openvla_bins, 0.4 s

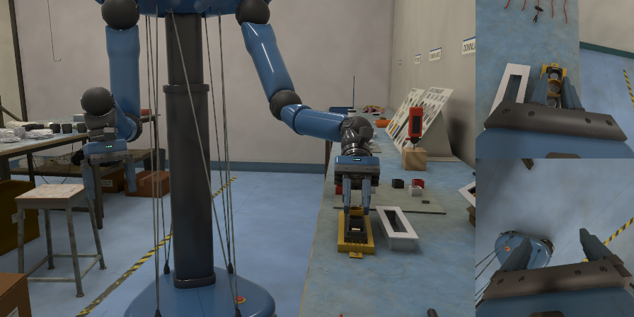R -310 80 1019, 16 99 0, -79 12 -60, 94. L 246 99 856, -19 74 -65, -97 -3 25, 27. Base. Camera 330, -2 -98 -19

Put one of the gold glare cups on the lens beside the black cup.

128 128 128 128 128 128 255 128 135 129 128 128 128 63 128 128 128
